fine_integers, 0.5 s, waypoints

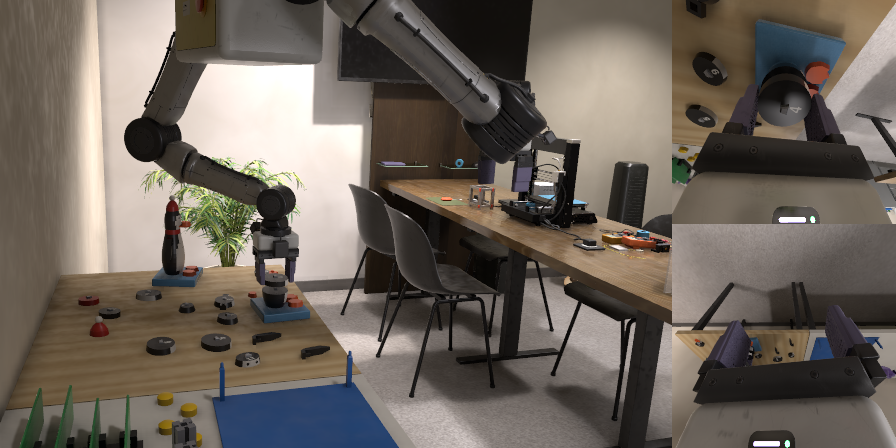R 536 -104 1135, 0 0 -100, 0 -100 0, 94. L 138 177 888, 0 -1 -100, 100 -8 0, 57. Base. Camera -377 -1110 1323, 45 87 -22, 89 -45 4
53611,-10357,113547,31409,-1,8,9400,13798,17719,88761,23113,21245,-81,5734,0,0,0

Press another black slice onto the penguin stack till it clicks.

53610,-10354,113551,31412,-6,8,9400,13800,17710,86634,23116,21229,-78,4746,-4,-15,0
